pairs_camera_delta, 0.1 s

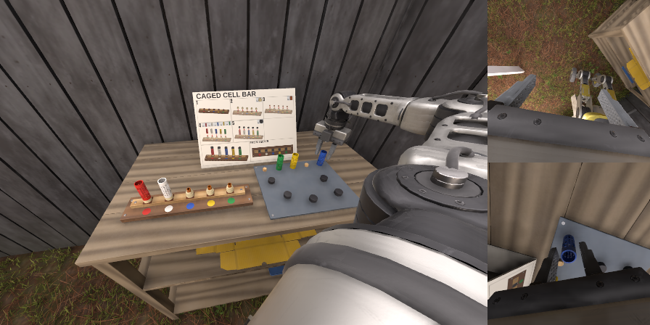R 322 -35 658, 0 78 62, 67 46 -58, 37. L -446 153 -6, 0 78 62, 72 -43 54, 110. Base. Head -44 38. Camera 435, 0 -78 -62

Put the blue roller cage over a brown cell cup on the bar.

R: position x=+0 y=+2 z=+1 rotation rx=+0.0 ry=+0.1 rz=+0.1 | L: position x=+0 y=+0 z=+0 | base forward=+0 left=+0 turn_left=+0.0 | head pan=+0.1 tilt=+0.0
